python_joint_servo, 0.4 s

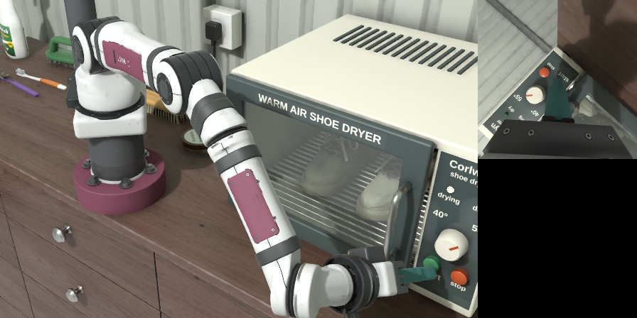R joints 65 76 56 48 89 163, 431 -383 81, 84 38 -37, -54 59 -61, 0. Camera 98 -924 636, 12 84 -53, 99 -14 0
arm.servo_j([1.128, 1.318, 0.982, 0.830, 1.558, 2.849])
arm.gripper.move(0.000)

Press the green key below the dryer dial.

arm.servo_j([1.227, 1.348, 0.834, 0.689, 1.703, 2.879])
arm.gripper.move(0.039)
